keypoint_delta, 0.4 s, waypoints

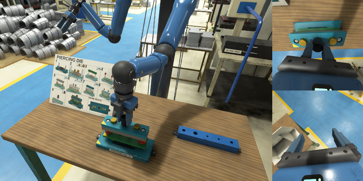R -507 297 1161, -58 70 -43, -60 0 80, 94. L -34 480 473, 0 100 0, 85 0 -52, 32. Base. Camera 650, 1 57 82, 100 -3 0

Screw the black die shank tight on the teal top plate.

R501500500 L499500501458501509543501495 B500500500
